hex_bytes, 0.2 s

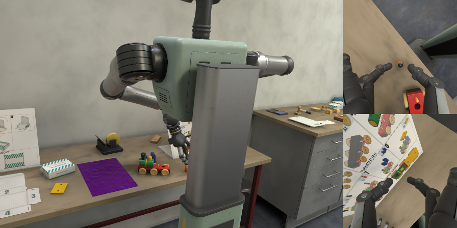R 296 478 1508, 0 91 41, 95 13 -28, 31, tips 0 -25 145, 23 102 129, 0 24 147, -23 103 129. L 119 599 1250, 41 91 -10, -22 0 -97, 34, tips 0 27 145, 23 -103 129, 0 -25 146, -23 -100 131. Base. Camera 669, 2 28 96, 100 -7 0

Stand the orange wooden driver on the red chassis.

800800800800800800C048008008008008008008008008008008008007A28148D7800800800D078007D57F380083683780085A7E680082781A800800800
